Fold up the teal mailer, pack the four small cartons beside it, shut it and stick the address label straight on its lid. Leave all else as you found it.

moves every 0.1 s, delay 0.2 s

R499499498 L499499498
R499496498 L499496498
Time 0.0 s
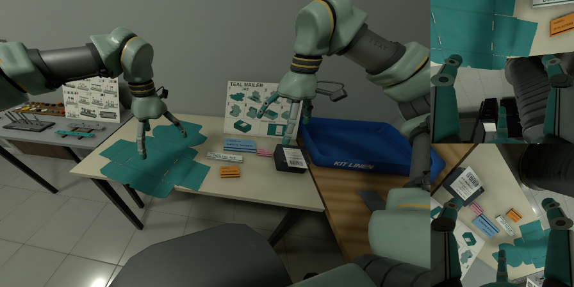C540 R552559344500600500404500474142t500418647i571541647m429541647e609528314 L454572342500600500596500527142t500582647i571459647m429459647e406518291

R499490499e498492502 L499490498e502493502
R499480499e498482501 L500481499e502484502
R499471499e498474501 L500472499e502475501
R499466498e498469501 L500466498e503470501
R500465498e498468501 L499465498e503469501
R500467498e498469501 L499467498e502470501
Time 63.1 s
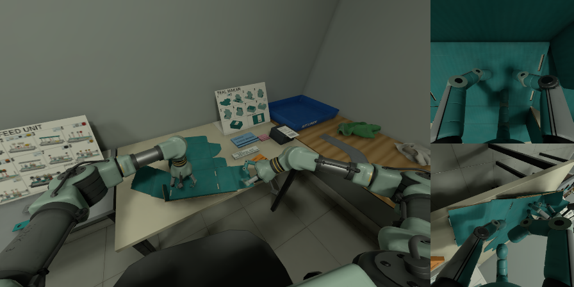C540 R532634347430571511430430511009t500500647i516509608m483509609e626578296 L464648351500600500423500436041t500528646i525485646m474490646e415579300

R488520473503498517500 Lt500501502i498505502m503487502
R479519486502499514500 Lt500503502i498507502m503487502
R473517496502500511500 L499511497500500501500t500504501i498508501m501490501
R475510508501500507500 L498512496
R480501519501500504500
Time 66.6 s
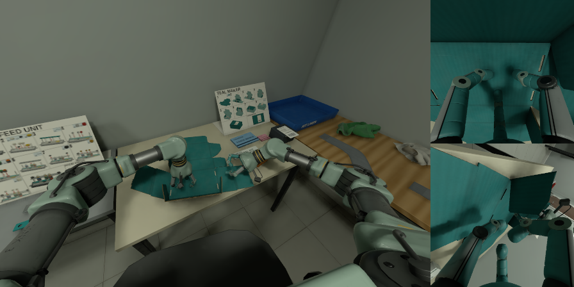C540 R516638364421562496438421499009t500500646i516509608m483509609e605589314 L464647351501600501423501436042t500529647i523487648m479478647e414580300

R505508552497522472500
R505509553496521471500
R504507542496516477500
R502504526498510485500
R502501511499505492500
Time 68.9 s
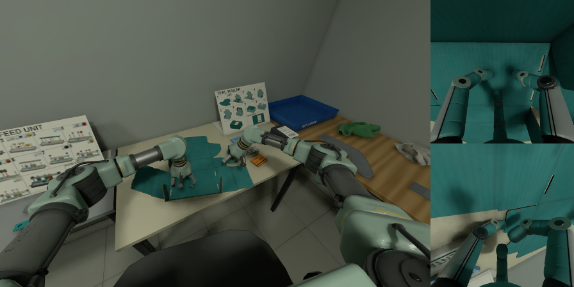C540 R517649388460591513414458528009t500500646i516509608m483509609e586582328 L464647351501600501423501436042t500529647i523487648m479478647e415579300

R494494498500500502500
R496493498502499508500t500502500
R497493497505499515500
R499495497507500521500
R499495497508500523500t500505498
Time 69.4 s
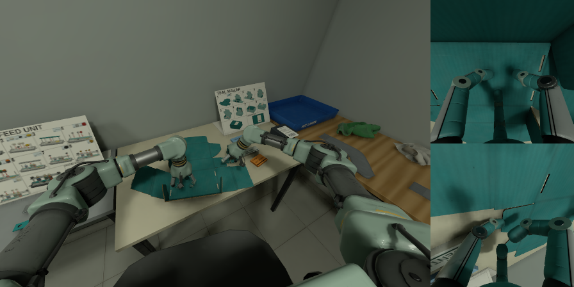C540 R516648388457589514415455528012t500496648i516509608m483509609e586582328 L464647351501600501423501436042t500529647i523487648m479478647e414579300

R499496497508500524500t500507497
R498495498508500522500
R496494498506500516500t500507496
R495491498
R493488499501500503500
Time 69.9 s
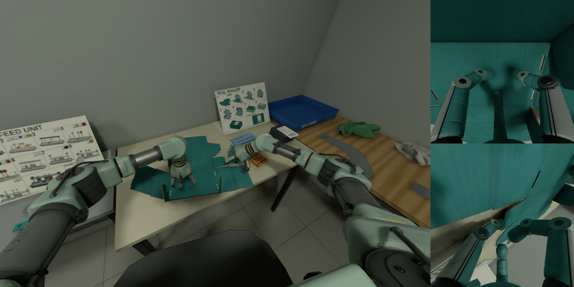C540 R517646388432570523433429522009t500500647i516509608m483509609e596591318 L463647351501600501423501436042t500530647i523487648m479478647e414579300

R491487499499500498500e497490507
R489485499497499494500e494483512
R488484498497500492500t500501500
R487484498497500493500t500500501
R486485498t500499501
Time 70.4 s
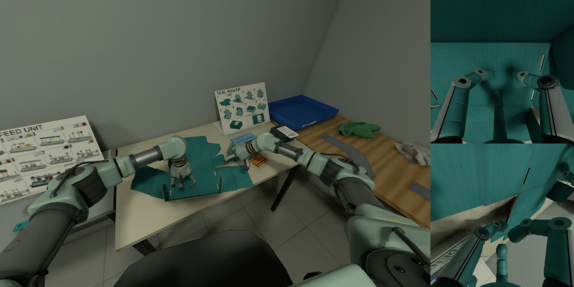C540 R515641388434571522432430522011t500503645i516509608m483509609e596587320 L463647351501600501423501436042t500529647i523487648m479478647e414579300

R484486498499500496500t500498501
R481486497499500496500
R477488496499500495500t500497501
R474491496498499495500
R470493495498500494500t500497502
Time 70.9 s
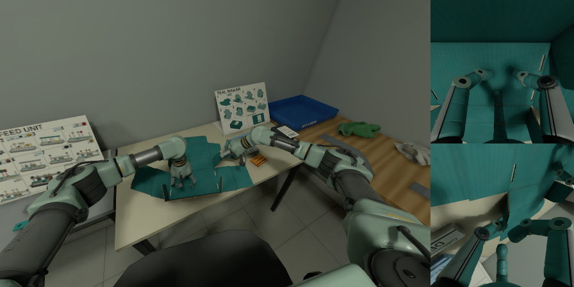C540 R509635387438576521428435524011t500503645i516509608m483509609e594582324 L464647351501600501423501436042t500529647i523487648m479478647e414579300

R466495494497500493500t500497502
R463496494497500491500t500498501
R461500494497500490500
R461506494497500490500
R464511495497500490500
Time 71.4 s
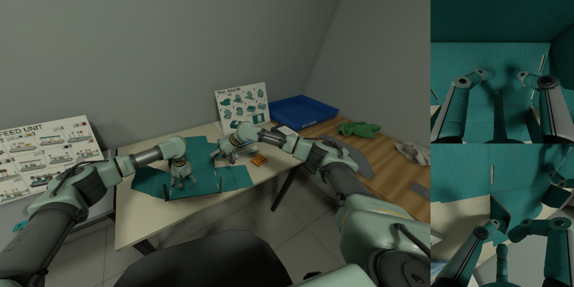C540 R497634385446582518422443526010t500498648i516509608m483509609e583579330 L464647351501600501423501436042t500529647i523487648m479478647e415579300

R468515495497500490500t500501499
R474518496497500491500t500502499
R481518497498500493500
R486516497
R492511498
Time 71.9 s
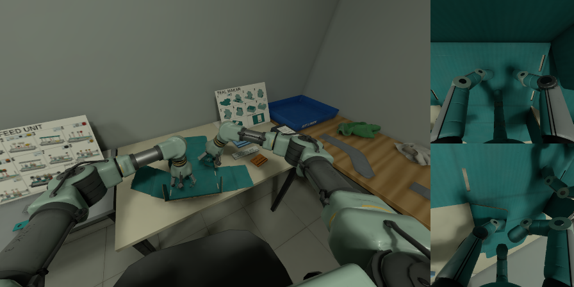C540 R486640383457589514415454528009t500500647i516509608m483509609e568579334 L464647351501600501423501436042t500529647i523487648m479478647e415579300

hold
hold
hold
hold
R517484502502500505500
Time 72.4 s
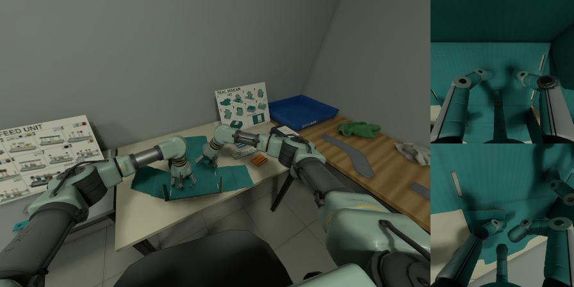C540 R484643383458590514415456528009t500500646i516509608m483509609e566580334 L464647351501600501423501436042t500529647i523487648m479478647e415579300

R535470504503500510500
R556466506504497513500
R567473505504494512500
R573486500502489507500
R574496494501485502500
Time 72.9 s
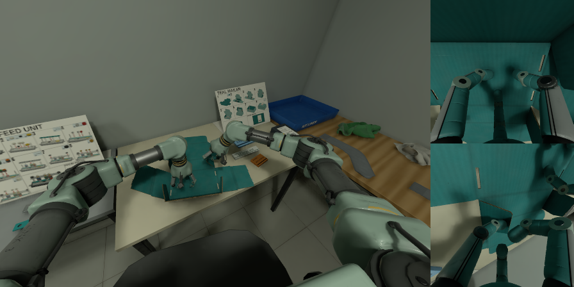C540 R498635384448584516420446524009t500500646i516509608m483509609e582579330 L464647351501600501423501436042t500529647i523487648m479478647e415579300

R572502484500480497500e541495480
R570507476500477492500e535491483
R568509470499474489500
R567511468499474488500
R565518471499479490500
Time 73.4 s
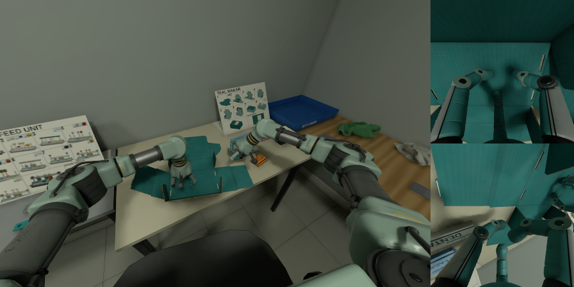C540 R526636379449586504414449503009t500500646i516509608m483509609e600577322 L464647351501600501423501436042t500529647i523487648m479478647e415579300

R561525475499485492500
R544522483
hold
R509504496500498499500
hold
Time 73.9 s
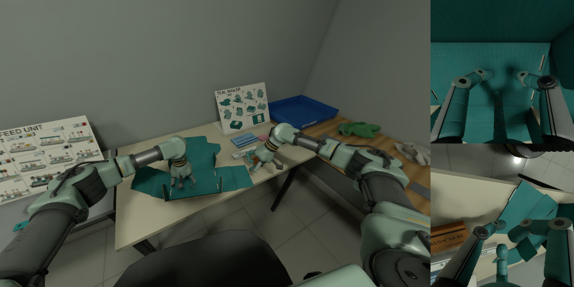C540 R548644370458590493411457485009t500500646i516509608m483509609e609577315 L463647351501600501423501436042t500529647i523487648m479478647e414579300

hold
hold
R499507501
R499514503499500499500
R496516502
R493512501
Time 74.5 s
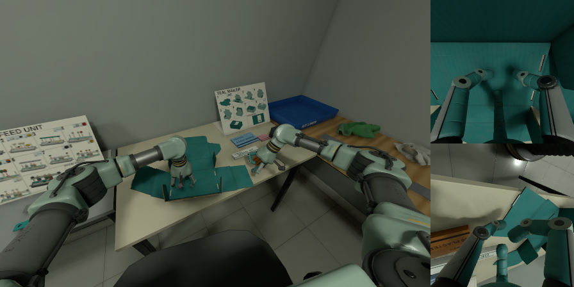C540 R549645370458591493411458484009t500500646i516509608m483509609e609578315 L464647351501600501423501436042t500529647i523487648m479478647e414579300

R491507499
R490503498
R490501498
R490500498
R492497498
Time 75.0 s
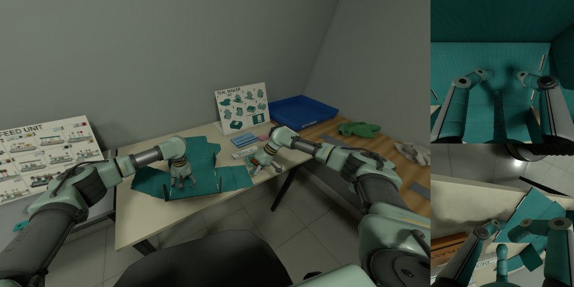C540 R546649370459591492411458485010t500501646i516509608m483509609e607580316 L464647351501600501423501436042t500529647i523487648m479478647e414579300

R494494498500500501500t500499501
R495494499499500508500
R497494499498500515500t500501500
R499495499496500522500
R500495500496500524500t500504498
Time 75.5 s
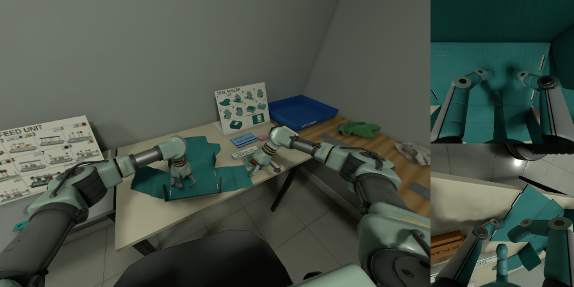C540 R545648370456589492412455485011t500497648i516509608m483509609e607580316 L463647351501600501423501436042t500530647i523487648m479478647e414579300

R500495500497500523500t500506497
R498494500497500521500t500507496
R496493500498500520500t500508496
R495492499497500519500t500508496
R493491499497500518500t500508496
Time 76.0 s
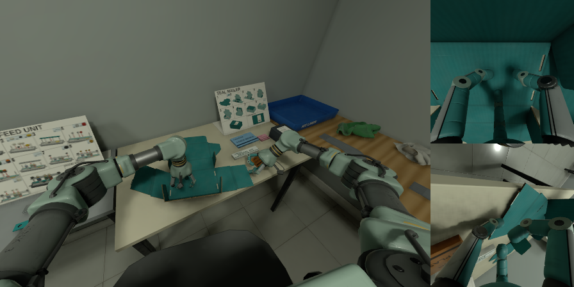C540 R545646370433573488428432488012t500496648i516509608m483509609e608585313 L463647351501600501423501436042t500530647i523487648m479478647e414579300

R491490498498500516500t500507496
R489490498498500513500
R487490497499500510500
R486490497t500499501e495509500
R484490497e495510500
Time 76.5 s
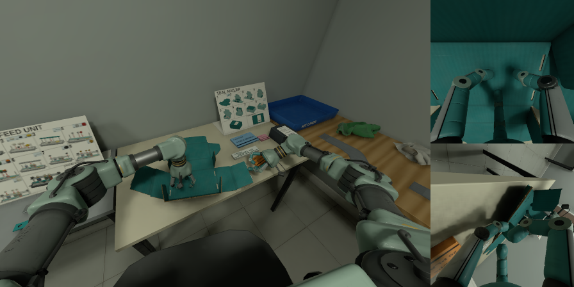C540 R544643370420558486443419491013t500505643i516509608m483509609e607589312 L463647351501600501423501436042t500530648i523487648m479478647e414579300

R482490497500499502500
R481490496t500496503
R480488496t500493505
R481485497t500489507
R482485497t500487509
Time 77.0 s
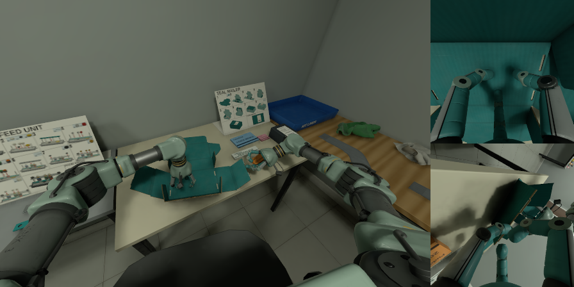C540 R540638369417553486448415491016t500510640i516509608m483509609e606591312 L463647351501600501423501436042t500530648i523487648m479478647e414580300

R486487497500500499500t500486509
R501496500500500496500t500489507 L497512496
R516505502501500493500t500488507
R519508503501500493500t500488506
R513506502t500488506
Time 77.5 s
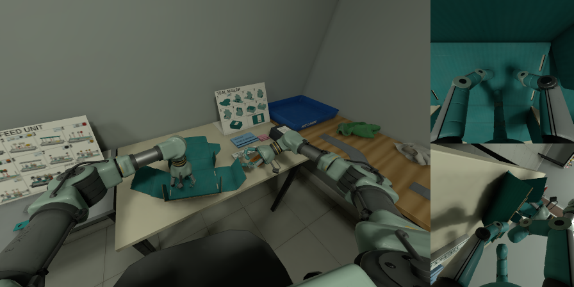C540 R536633369417554485446416491012t500504645i516509608m483509609e607589312 L463647351501600501423501436042t500530647i523487648m479478647e414580300

Rt500489505
hold
R498500499500500499500
R497500499t500496502
Rt500497501
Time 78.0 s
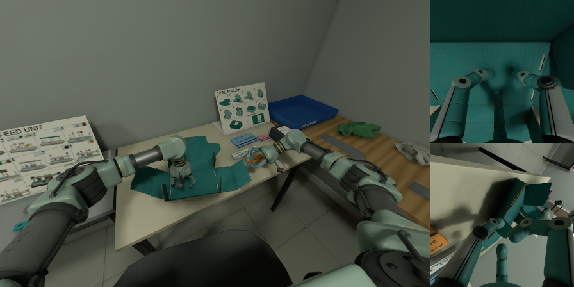C540 R541635370420559486442419490012t500495649i516509608m483509609e608588312 L463647351501600501423501436042t500530647i523487648m479478647e414580300

R498502499500500499500t500498501
R508510501501500494500t500499500
R518520503502500489500t500501500
R520527503503500484500t500501499
R514528502503500483500t500504498
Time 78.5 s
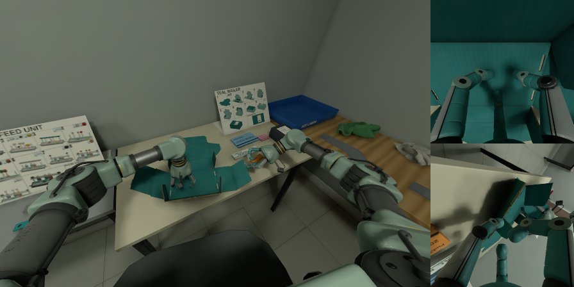C540 R543637370422561486440421490013t500495649i516509608m483509609e608588311 L463647351501600501423501436042t500530647i523487648m479478647e414579300

R500523499t500504498
R486516497501500496500
R476509495499500503500t500502499
R470504495499500507500
R470500495499500508500
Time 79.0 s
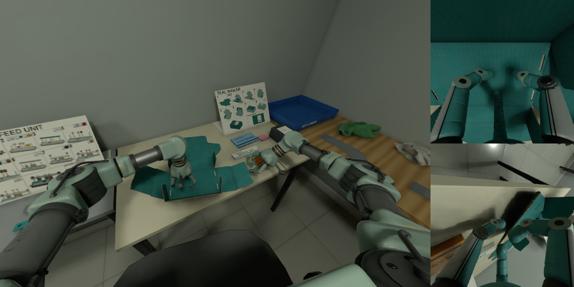C540 R545647370432573488429431488010t500499647i516509608m483509609e607589312 L464647351501600501423501436042t500530647i523487648m479478647e414579300

R473497495499500509500
R479491496498500511500
R483484497498500513500
R486477498498500513500
R486472497498500511500t500502499
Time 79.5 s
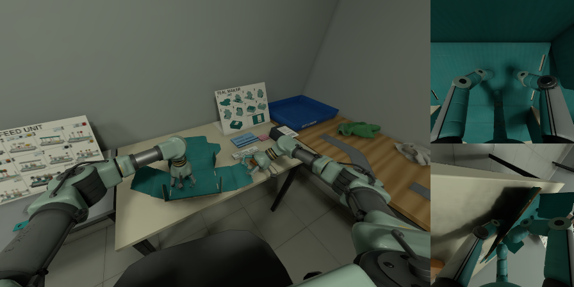C540 R536647368425565487436424489010t500499647i516509608m483509609e604593312 L464647351501600501423501436042t500530647i523487648m479478647e414579300

R484468497499500508500t500505498
R480464496499500505500t500506497
R476461495t500507497
R472460495t500508496
R469459494t500509496i500499501e499486509
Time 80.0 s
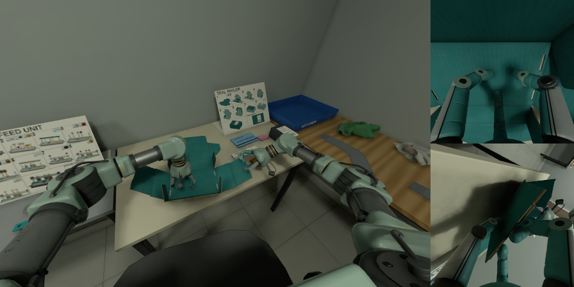C540 R530635368417554486446416491014t500494649i516510608m483510608e605591312 L463647351500600501423501436042t500530648i523488648m479478647e414579300

R466459494t500510496m501499499e497485511
R462461493t500511495
R457465493t500513494m501498498
R452472492t500517492i500497498
R449479491t500519491i500499498
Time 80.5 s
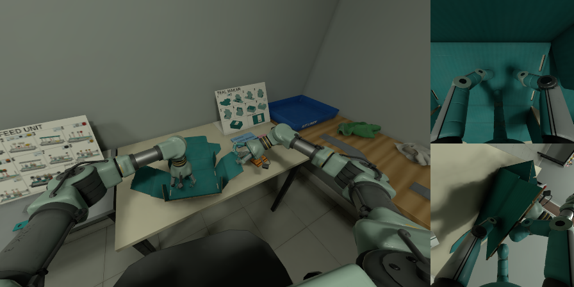C540 R518620365417554485446416491018t500488652i517511610m484511609e605586315 L464647351501600501423501436042t500530647i523487648m479478647e414579300

R450487491t500520490i500500499m499496498
R454499491t500510493m500499500
R458505492t500507495m500500501
R460509493t500505496m500501501
R465511494
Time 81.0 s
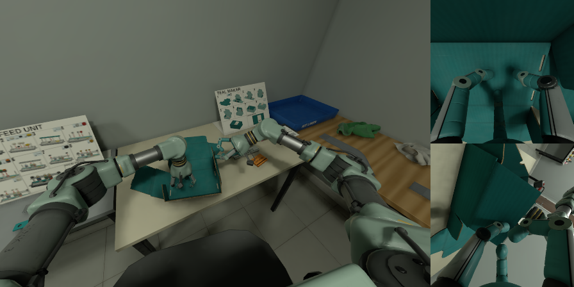C540 R499614362417553485447415491015t500509641i517509608m484509608e596587321 L464647351501600501423501436042t500530647i523487648m479478647e415579300

R470511495t500499501
R480508496t500497502
R488505497t500495503
Rt500494504
Rt500493505
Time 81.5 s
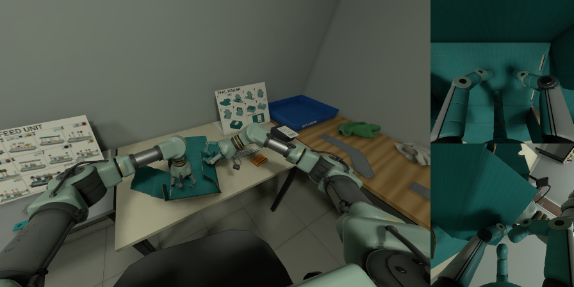C540 R488618360417553485448415491017t500512640i517509608m484509608e590590323 L464647351501600501423501436042t500530647i523487648m479478647e415579300

Rt500492505
Rt500492505
Rt500491505
Rt500491505
Rt500492504
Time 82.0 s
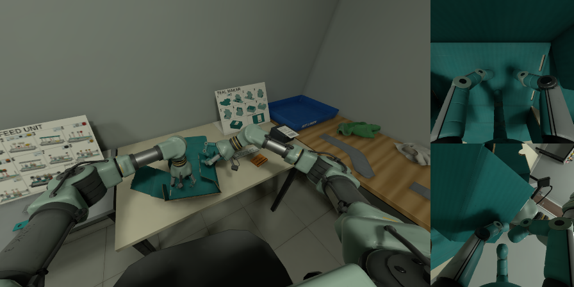C540 R487619360417553485448415491012t500504644i517509608m484509608e590591323 L464647351501600501423501436042t500530647i523487648m479478647e415579300

Rt500493503
hold
Rt500496502
R501498500t500498501
R513493502
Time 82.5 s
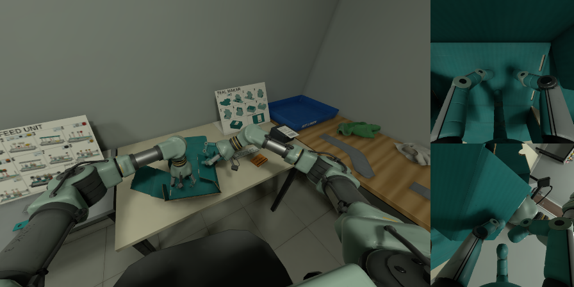C540 R487619360417553485448415491011t500497648i517509608m484509608e589591323 L464647351501600501423501436042t500530647i523487648m479478647e415579300

R526486504t500499501
R538482506t500500501
R543480507t500501500
R544479507e525482492
R543478507t500501499
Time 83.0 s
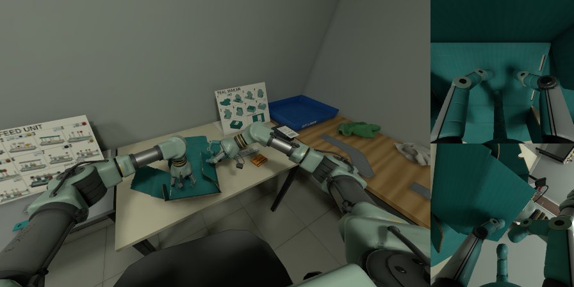C540 R495615361417553486447415491011t500497648i517509608m484509608e596587321 L464647351501600501423501436042t500530647i523487648m479478647e415579300

R541474506t500502499
R537472507500500498500t500502499
R525474513504500489500
R512480520507500479500
R501485526510501470500
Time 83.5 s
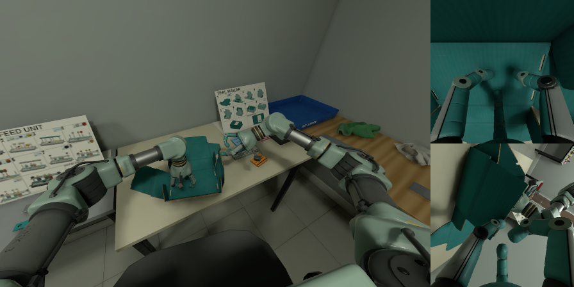C540 R512606364417554486447416491009t500499647i517509608m484509608e604579318 L464647351501600501423501436042t500530647i523487648m479478647e414579300

R494489529511501466500
R489493530511502464500
R483498530510502464500
R473506529509503463500
R464513528507503463500
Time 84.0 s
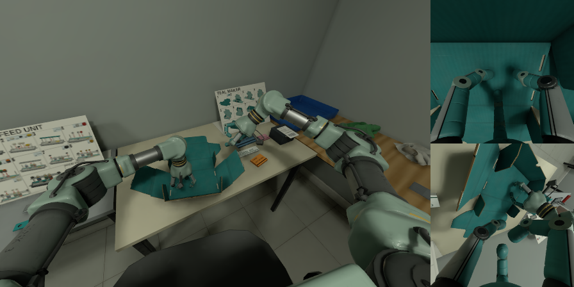C540 R513602375445583495419445482009t500500647i517509608m484510608e591565330 L464647351501600501423501436042t500530647i523487648m479478647e415579300

R456519526506503462500
R455520524506503464500
R466515517505502473500
hold
hold
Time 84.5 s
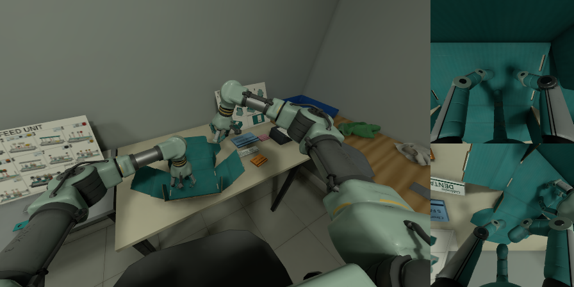C540 R500609386490599504402491482009t500500647i517509608m484510608e557555339 L464647351501600501423501436042t500530647i523487648m479478647e415579300

R498500500
hold
hold
Ri500500501
Rt500488504i503502511m497502511
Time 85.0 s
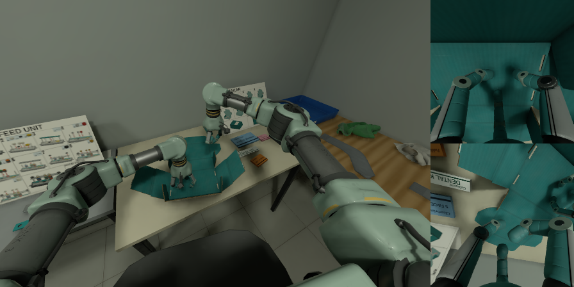C540 R497610387499600507401501483009t500500647i517509608m484510608e552554339 L464647351501600501423501436042t500530647i523487648m479478647e415579300

Rt500462508i517510531m482510531
Rt500441506i540523538m460523538
Rt500437497i548528526m451528526
Rt500457493i535521509m465520509
Rt500474492i520512499m480512499
